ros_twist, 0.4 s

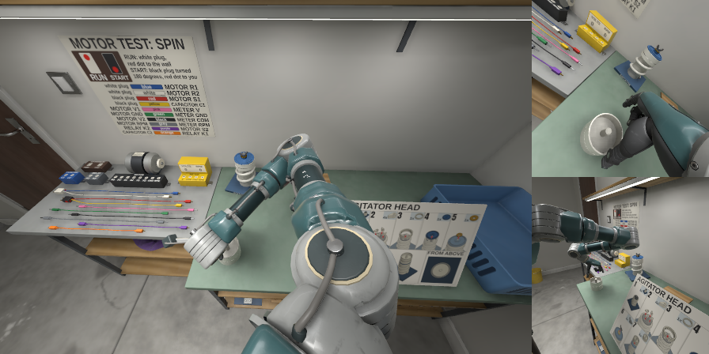R 373 -214 116, 1 -1 -100, 55 -83 2, 70, tips 15 -11 123, 15 105 124, 6 43 74, -10 40 66, -22 39 59. Base. Head -55 45. Camera 99 -70 692, 40 -58 -71, -82 -57 0

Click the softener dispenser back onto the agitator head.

twist: {linear: {x: -0.003, y: 0.004, z: -0.027}, angular: {x: 0.00, y: 0.00, z: 0.00}}
gripper: {position: 0.070}
thumb: {thumb_x: 0.000, thumb_y: 0.000, thumb_z: 0.000}
index: {index_x: 0.000, index_y: 0.000, index_z: 0.000}
middle: {middle_x: 0.000, middle_y: 0.000, middle_z: 0.000}
ring: {ring_x: 0.000, ring_y: 0.000, ring_z: 0.000}
little: {little_x: 0.000, little_y: 0.000, little_z: 0.000}
cmd_vel: {linear: {x: 0.000, y: 0.000}, angular: {z: 0.000}}
head: {pan: 0.00, tilt: 0.00}
